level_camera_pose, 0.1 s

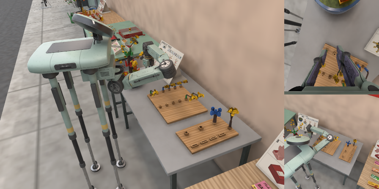R -20 880 1604, -5 100 1, 70 3 72, 30. Base. Camera 1070, -5 56 83, 100 8 0
R495720651495600501570503572030 B500500500

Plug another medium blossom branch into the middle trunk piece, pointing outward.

R496732641497600503588501548030
